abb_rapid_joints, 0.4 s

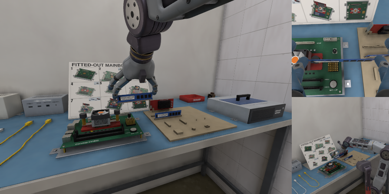R joints -16 -20 110 -17 49 112, 718 64 148, 70 -3 -71, -2 -100 3, 126, tips 19 -82 142, 18 82 142, -18 73 145, -18 -71 146. Torso joints 39. Base. Head -19 12. Camera 305 160 214, 92 -32 -21, -32 -95 0
MoveAbsJ [-15.9,-20.4,109.5,-17.3,49.0,112.4], vmax, fine, tool0;
g_MoveTo 126.1;
Set_thumb [18.7,-82.2,142.0];
Set_index [18.4,82.3,141.8];
Set_middle [-18.4,73.4,144.8];
Set_ring [-18.4,-70.7,145.6];
Set_torso [39.4];
Set_base [0.0,0.0,0.0];
Set_head [-18.9,12.4];

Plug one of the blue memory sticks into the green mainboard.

MoveAbsJ [-38.7,-20.0,110.6,-33.9,55.4,140.1], vmax, fine, tool0;
Set_thumb [18.7,-82.2,142.5];
Set_index [18.4,81.6,142.4];
Set_middle [-18.4,57.1,148.9];
Set_ring [-18.4,-52.4,149.9];
Set_base [0.0,0.1,0.0];
Set_head [-18.9,12.5];
